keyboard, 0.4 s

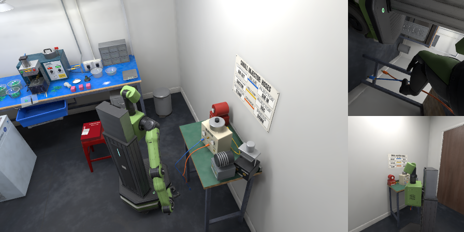R -96 1664 1005, 72 34 60, -64 1 77, 15, tips 17 26 106, 17 68 108, 7 44 74, -10 40 66. Base. Camera 2131, -5 65 76, 100 7 0

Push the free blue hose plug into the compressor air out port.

> f40 s1
